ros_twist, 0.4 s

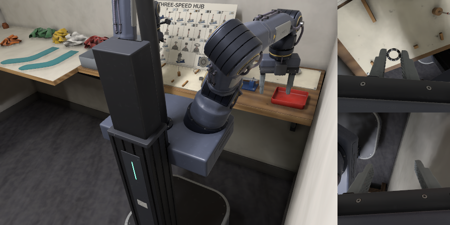R 144 -355 1018, 0 -1 -100, 34 -94 1, 72. L 378 275 959, 0 1 -100, -50 -86 0, 24. Base. Camera -661 -476 1501, 67 46 -58, 51 -86 -9

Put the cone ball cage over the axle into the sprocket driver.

right_twist: {linear: {x: -0.001, y: 0.001, z: 0.026}, angular: {x: 0.00, y: 0.00, z: 0.00}}
right_gripper: {position: 0.072}
left_twist: {linear: {x: 0.001, y: 0.002, z: 0.026}, angular: {x: 0.00, y: 0.00, z: 0.00}}
left_gripper: {position: 0.021}
cmd_vel: {linear: {x: 0.000, y: 0.000}, angular: {z: 0.000}}
